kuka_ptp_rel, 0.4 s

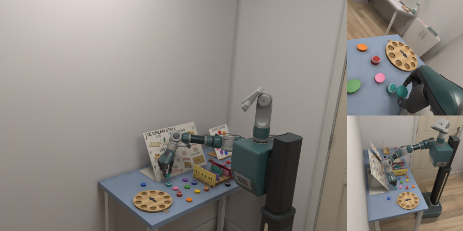R joints 74 0 -74 60 101 -76 -60, 526 198 65, -1 0 -100, -41 91 1, 17, tips 14 24 124, 15 66 125, 7 46 63, -10 42 56, -22 41 51. Torso joints 626. Base. Camera -871 1117 910, 79 -54 -28, -55 -83 4

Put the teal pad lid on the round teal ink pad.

PTP_REL {A1 -0.38, A2 -0.23, A3 -0.34, A4 0.44, A5 -0.76, A6 1.02, A7 0.93}
GRIP(1.2)
